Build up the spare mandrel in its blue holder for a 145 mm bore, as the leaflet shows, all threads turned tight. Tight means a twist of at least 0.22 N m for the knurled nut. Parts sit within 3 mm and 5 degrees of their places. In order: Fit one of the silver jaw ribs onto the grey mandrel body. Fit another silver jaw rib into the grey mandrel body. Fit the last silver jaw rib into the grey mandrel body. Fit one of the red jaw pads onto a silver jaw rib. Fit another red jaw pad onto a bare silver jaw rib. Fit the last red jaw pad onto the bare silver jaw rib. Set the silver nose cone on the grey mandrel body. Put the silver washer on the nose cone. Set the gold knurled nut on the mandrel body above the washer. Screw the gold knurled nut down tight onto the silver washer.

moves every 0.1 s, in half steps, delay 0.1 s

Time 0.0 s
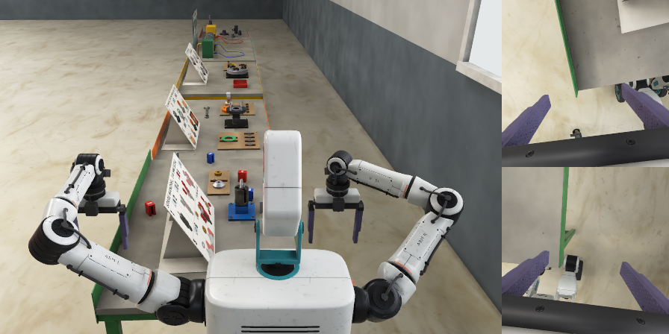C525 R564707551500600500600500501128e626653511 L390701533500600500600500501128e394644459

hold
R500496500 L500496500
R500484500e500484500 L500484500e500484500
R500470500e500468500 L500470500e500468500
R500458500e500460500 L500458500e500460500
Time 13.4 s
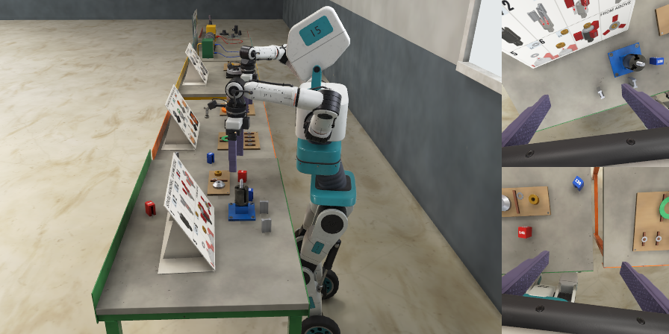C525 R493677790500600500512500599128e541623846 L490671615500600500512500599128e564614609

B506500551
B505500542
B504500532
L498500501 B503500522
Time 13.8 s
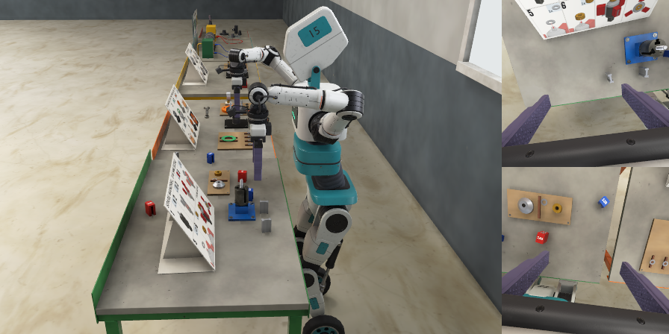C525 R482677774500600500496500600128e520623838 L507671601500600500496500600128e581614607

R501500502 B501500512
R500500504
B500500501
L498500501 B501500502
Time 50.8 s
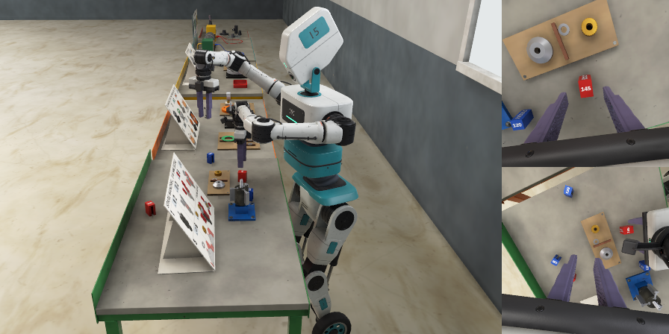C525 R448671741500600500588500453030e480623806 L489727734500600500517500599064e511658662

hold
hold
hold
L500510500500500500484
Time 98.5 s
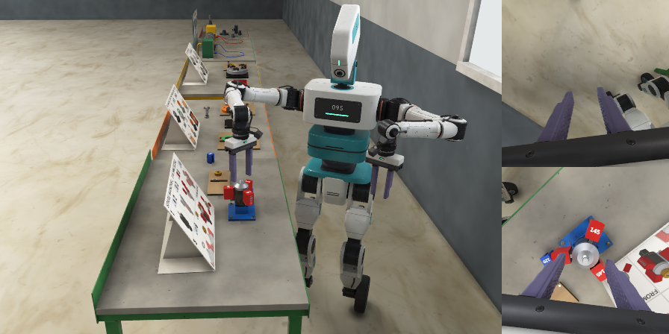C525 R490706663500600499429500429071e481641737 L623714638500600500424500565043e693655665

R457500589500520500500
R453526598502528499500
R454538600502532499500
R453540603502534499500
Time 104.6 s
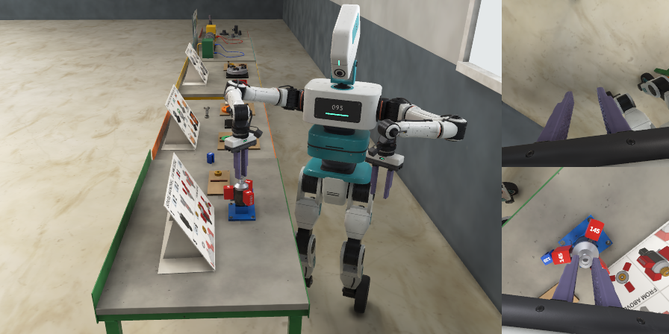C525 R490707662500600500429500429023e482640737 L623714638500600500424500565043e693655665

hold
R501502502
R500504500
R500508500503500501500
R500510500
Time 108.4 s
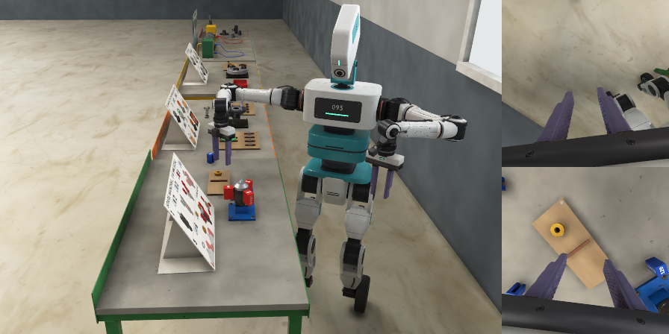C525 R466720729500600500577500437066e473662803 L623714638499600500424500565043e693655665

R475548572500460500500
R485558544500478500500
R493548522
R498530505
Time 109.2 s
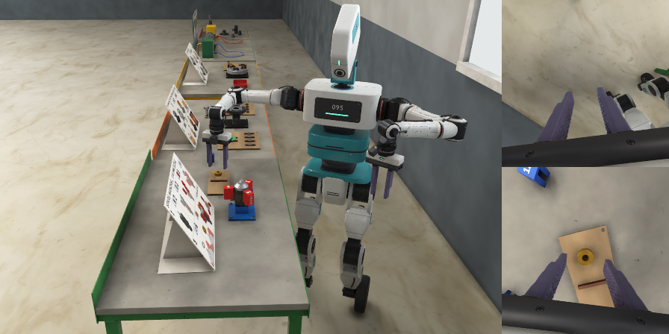C525 R460735745500600500594500465066e481669818 L623714638500600500424500565043e693655665

hold
R500502500500490500484
R500504500500476500500
R500508500500458500500e499500498
R500514500500448500500e500502500
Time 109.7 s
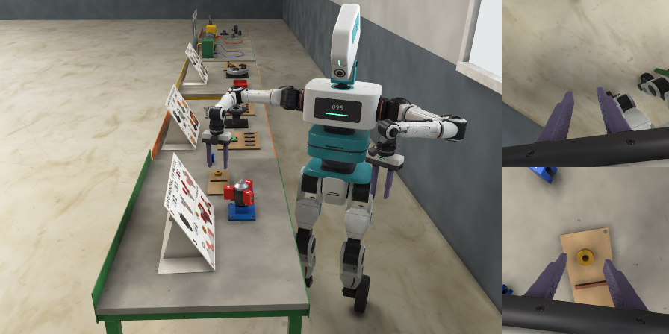C525 R461736745500600500597500478060e481669818 L623714638500600500424500565043e693655665

R500528500500458500500e499500498
R500538500500476500500e499500498
R502532499500490500500
R502520499
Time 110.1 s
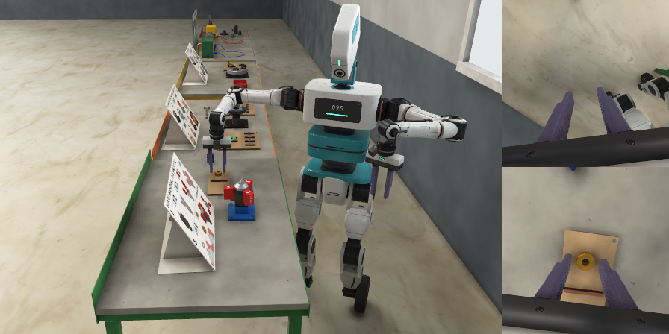C525 R461742745500600500600500504050e481669818 L623714638500600500424500565043e693655665

R500512500
R500508500500502500460
R500504500500500500460
R500500500500500500460
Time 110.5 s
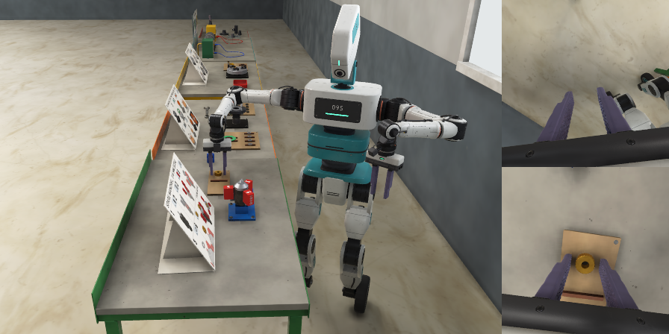C525 R461745745500600500600500504050e481668817 L623714638500600500424500565043e693655665

hold
R500500500500500500460
hold
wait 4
R500486500
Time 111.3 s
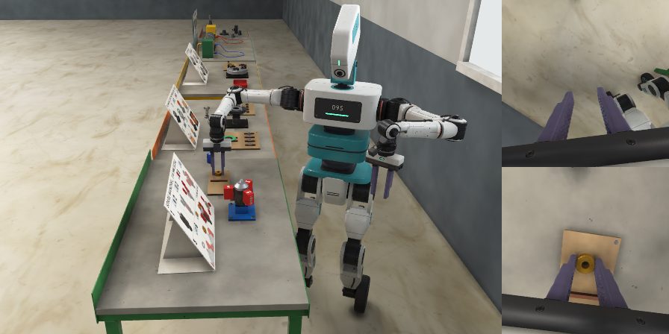C525 R461745745500600500600500505032e481668817 L623714638500600500424500565043e693655665

R501470497
R506446486500494500500
R511428469500484500500
R521432439500456500500
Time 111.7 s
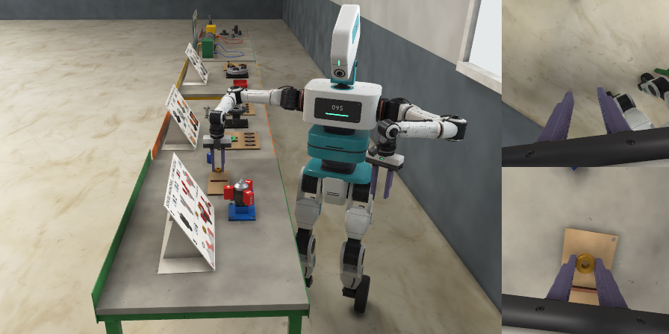C525 R461738744500600500600500506032e480668817 L623714638500600500424500565043e693655665

R530446413500430500500
R532456408500416500500
R530460413500414500500
R530464420500414500500
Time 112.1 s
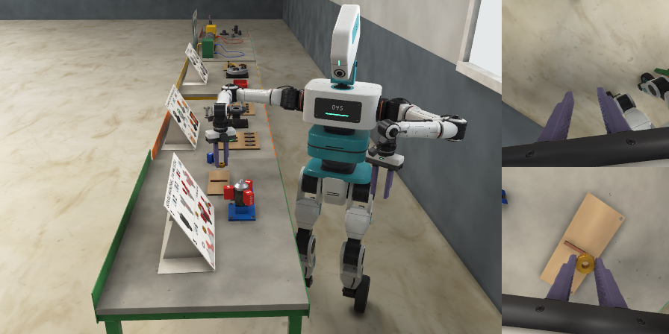C525 R467725727500600500586500551032e473662802 L623714638500600500424500565043e693655665

R529468423500414500500e485466426
R526468427500414500500e491460428
R525466428498412501500
R525468428497412499500
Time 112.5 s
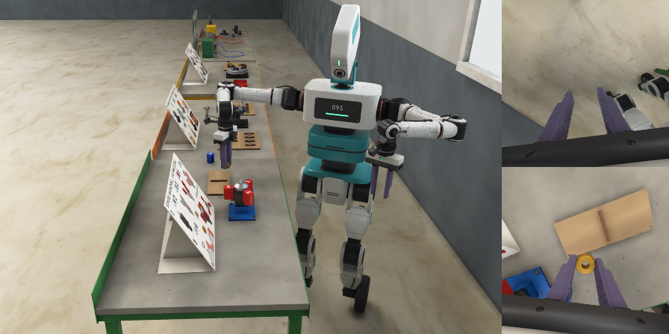C525 R473718710500600501536499593032e469654785 L623714638500600500424500565043e693655664

R526470427499414498500
R526470427500414500500
R525468425498412501500
R527466424498412501500e518470424
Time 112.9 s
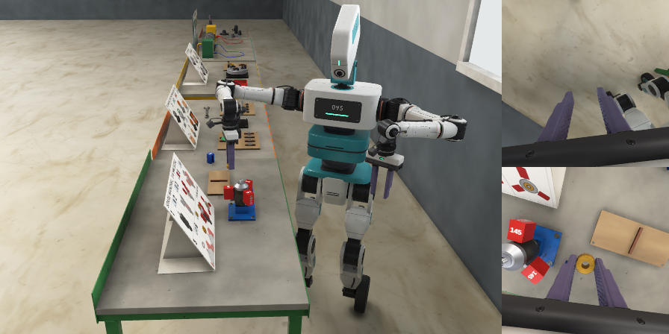C525 R479711694500600500470500595032e470648768 L623714638500600500424500565043e693655664

R530464420500414500500
R531460410498414501500
R532464408498416501500
R529486419498436501500
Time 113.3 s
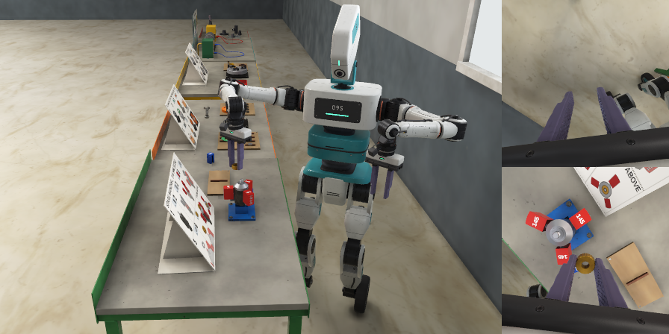C525 R486703676500600500417500557032e475642750 L623714638500600500424500565043e693655664

R523512438499460503500
R511526465498480501500
R502528487
R500518500
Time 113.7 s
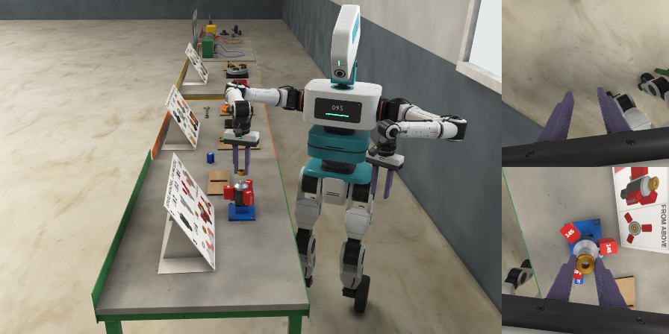C525 R491704662500600500403500525032e482642736 L623714638500600500424500565043e693655664

hold
hold
hold
hold
R497502499
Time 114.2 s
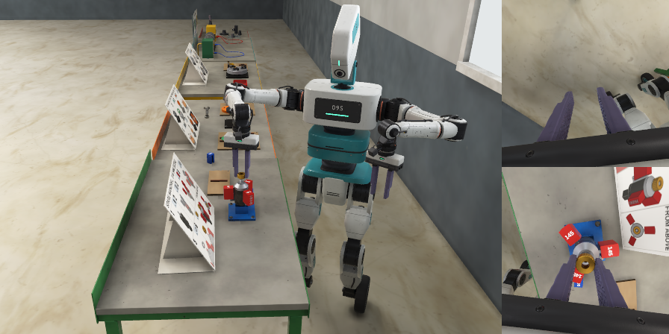C525 R491706662500600500403500525032e481643737 L623714638500600500424500565043e693655665

R499504498501500502500
R499506498
R500508500
R500508500
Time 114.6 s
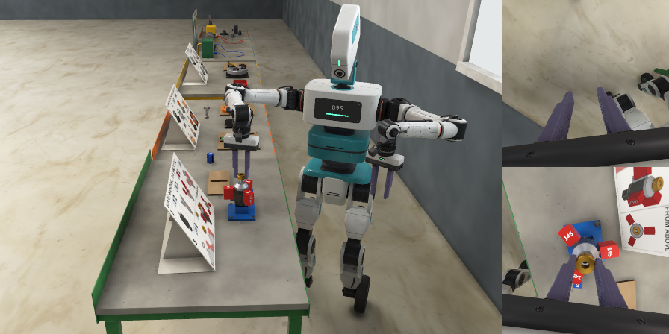C525 R490707662499600500403499525032e482643736 L623714638500600500424500565043e693655665

R500508500
R500508500
R498510501
R498510501
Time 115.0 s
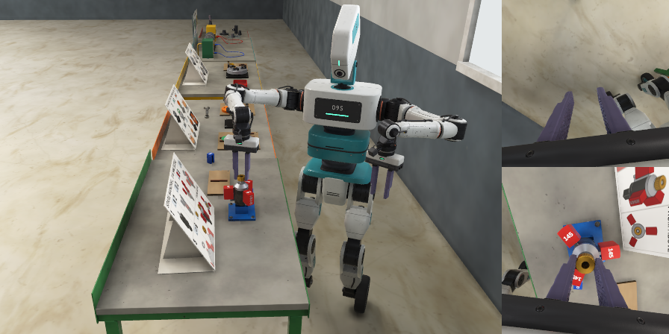C525 R490709662499600500403499525032e481644736 L623714638500600500424500565043e693655665

R500508500
hold
R499504498500500500500
hold
hold
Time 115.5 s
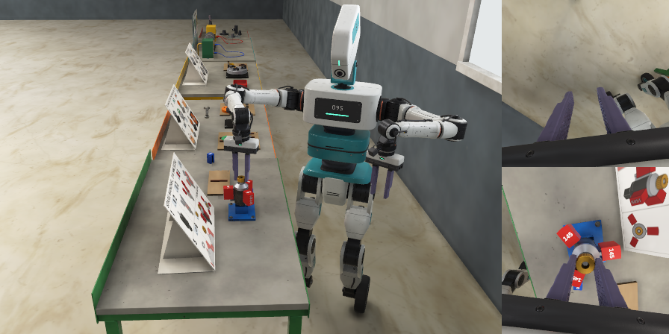C525 R490710662500600500403500525032e481645736 L623714638499600500424500565043e693655665

R499502498500548500500e501494502
R499502498500594500500
R499502498500610500500
R499502498500612500500e504490498
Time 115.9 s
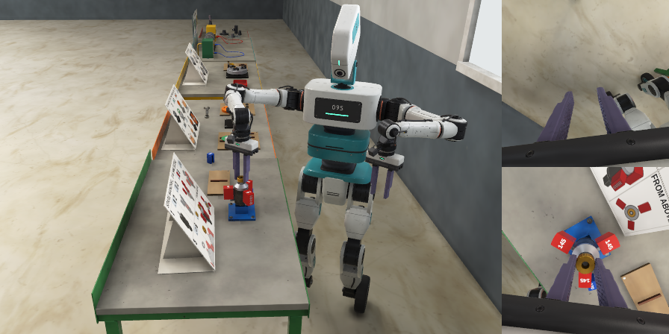C525 R490710662500600500424500565032e481644736 L623714638499600500424500565043e693655665

R499502498500612500500
R499502498500612500500
R499502498500612500500
R501502497500612500500
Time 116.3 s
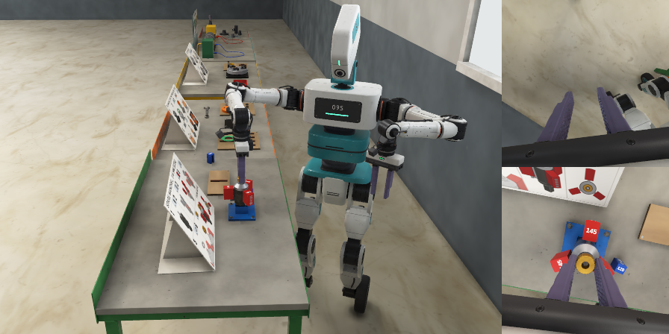C525 R490710662500600501499499600032e482642736 L623714638500600500424500565043e693655665

R501502497500612500500e504486500
R499502498500612500500
R499502498498612501500
R499502498498612501500
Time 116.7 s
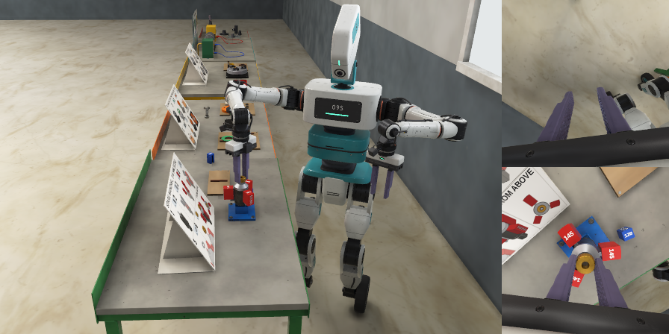C525 R490710662500600501575499566032e483640736 L623714638499600500424500565043e693655665

R499502498500612500500
R499502498500612500500
R499502498500612500500e504486500
R499502498500612500500
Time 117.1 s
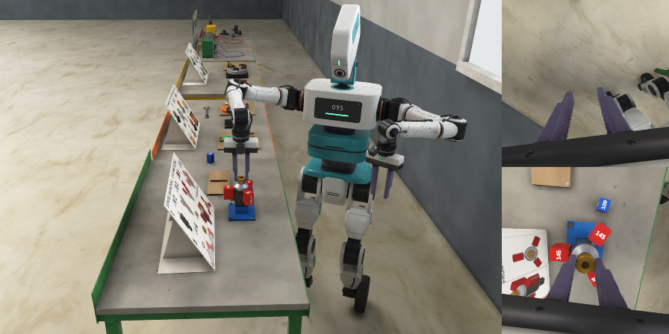C525 R490710662501600500599499486032e483639736 L623714638499600500424500565043e693655665

R499502498500612500500
R497502499500612500500
R497502499500612500500
R499502498501612502500
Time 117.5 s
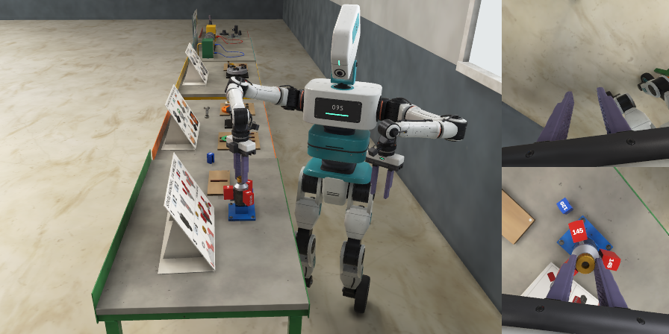C525 R490710662501600500555500416032e484636736 L623714638499600500424500565043e693655665

R499502498501612502500e509482500
R498502501500612500500
R498502501500610500500
R500502500500612500500e500500500
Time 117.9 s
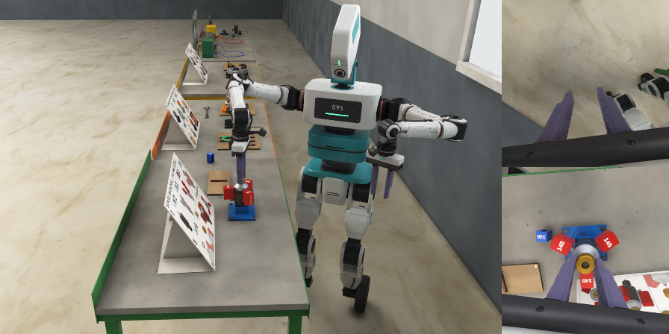C525 R490710662500600500473500404032e485633736 L623714638499600500424500565043e693655665

R500502500500612500500
R498502501500604500512
R499502498502564499500
R499502498502522499500
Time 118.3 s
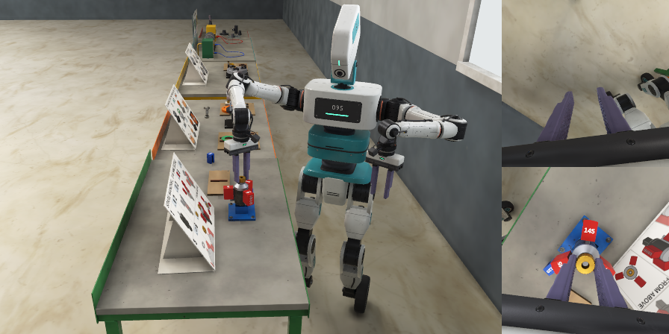C525 R490710662500600500413500451036e485632736 L623714638499600500424500565043e693655665

hold
R501500502500492500500
R501498502500450500500
R500500500500406500500
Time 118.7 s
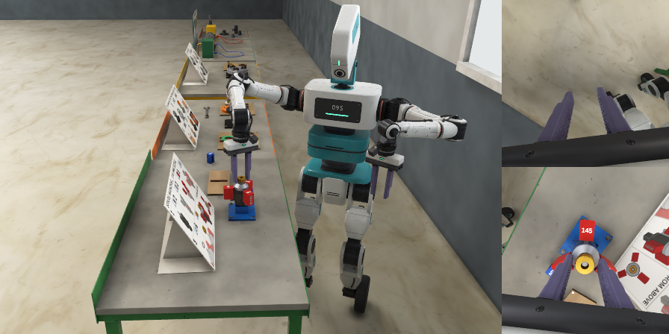C525 R490710662500600500415500448044e486632736 L623714638500600500424500565043e693655664

R500500500500388500500
R500500500500386500500
R500500500500386500500
R500502500499386498500
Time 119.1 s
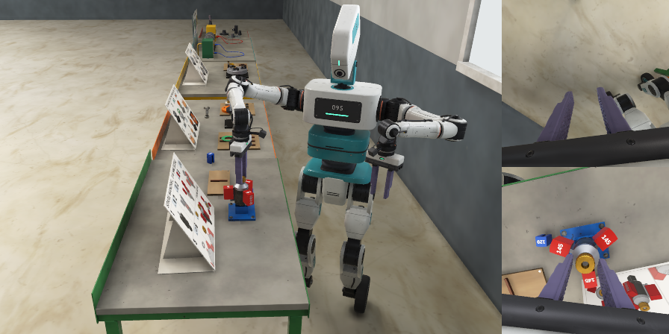C525 R490710662500600501482500402044e484635736 L623714638500600500424500565043e693655665

R499500498499386498500e496506502
R500500500500384500500
R500500500498384501500
R500500500500386500500
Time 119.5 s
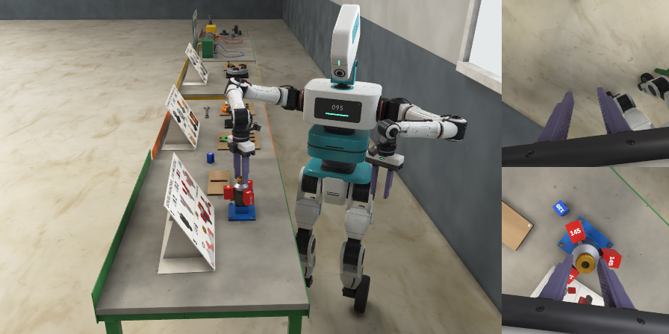C525 R490710662500600500564500424044e483638736 L623714638499600500424500565043e693655665

R500500500500386500500
R500500500500384500500
R500500500500384500500e498504501
R499500498500386500500
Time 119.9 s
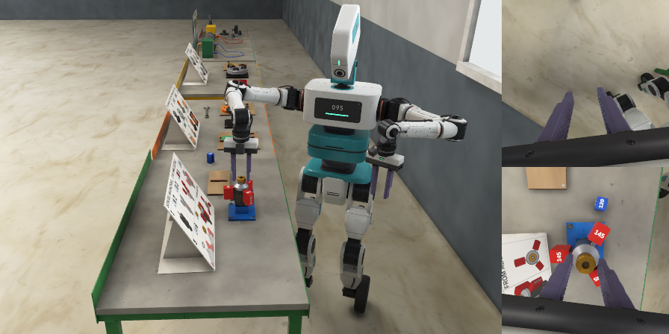C525 R490710662500600500600500501044e482640736 L623714638500600500424500565043e693655665

R502500499499386498500
R500500500500386500500
R500500500500384500500
R500500500500384500500
